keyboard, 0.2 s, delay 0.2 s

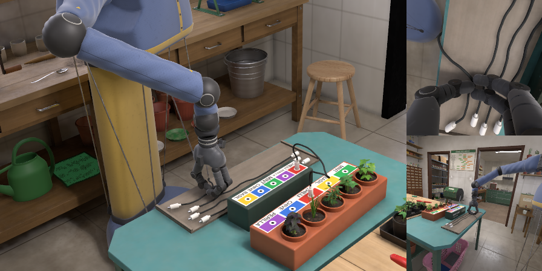R -47 1075 1608, 0 100 0, 77 0 -63, 0, tips 0 -11 160, 15 7 161, -15 4 160. Base. Camera 1878, -3 47 88, 100 7 0

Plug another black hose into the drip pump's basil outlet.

-
